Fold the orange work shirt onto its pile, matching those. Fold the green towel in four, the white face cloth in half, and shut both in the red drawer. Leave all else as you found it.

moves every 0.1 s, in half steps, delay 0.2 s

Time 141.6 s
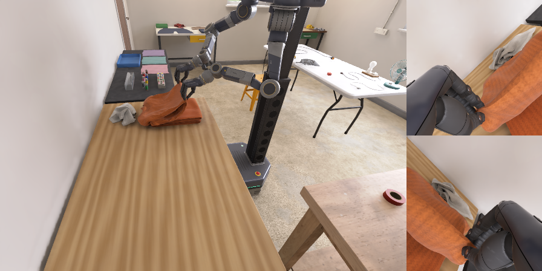C539 R468636558461592495415462463002t518532623i523550626m504549626r488547622l472549609e523575645 L482636503464592485592537510000t514468624i521453625m502454625r487452622l472451609e595604475

R540534508499500506500 L540536508498500504500
R540534508499500506500e523520501 L540536508500500503500
R540534508 L542536507500500503500
R539534510500500503500 L540536508500500503500
R539536510500500503500 L540534508500500503500
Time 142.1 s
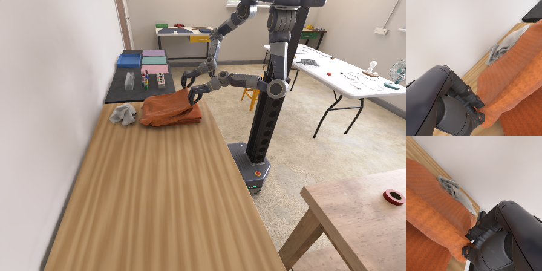C539 R478646561457590493417458464002t518532623i523550626m504549626r488547622l472549609e531581646 L492645505460590484590542510000t514468624i521453625m502454625r487452622l472451609e601601470

R539536510501500504500 L539536510500502503500e493486473
R537536508499500506500 L536536506498500504500e491488477
R531532505 L529530506e495494489
R523524506 L523524506e491496491
R516516506 L517518503500500500500e486496488
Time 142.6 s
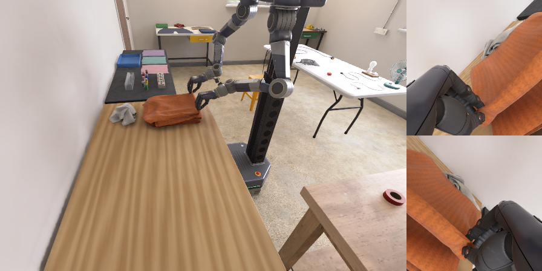C539 R487656563454588493419455464002t518532623i523550626m504549626r488547622l472549609e537586646 L502655507457589483589545509000t514468624i521453625m502454625r487452622l472451609e601598465

R510512503500500503500 L511512502e486496490
R506506501 L506506501498500501500
R503500500500500500500
hold
hold
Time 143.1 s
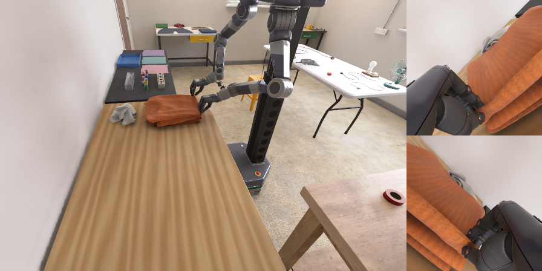C539 R490659563453588492419453464002t518532623i523550626m504549626r488547622l472549609e538587645 L505659508456588483588546509000t514468624i521453625m502454625r487452622l472451609e598597463

hold
hold
L502500499
R500500500
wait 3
R503506500 L503504500
